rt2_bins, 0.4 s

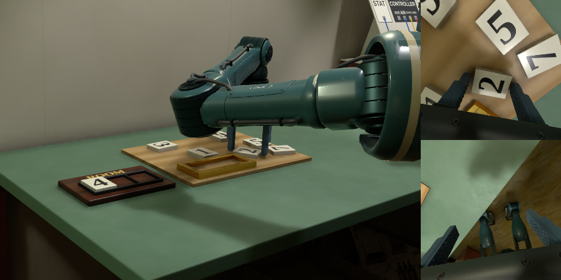R 416 4 280, 0 0 -100, 0 -100 0, 110. L 482 386 26, 0 0 -100, -36 -93 0, 66. Base. Camera -773 468 385, 96 0 -27, 1 -100 5

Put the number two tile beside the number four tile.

0 128 128 128 128 128 128 0 128 128 128 129 130 130 154 128 128 128
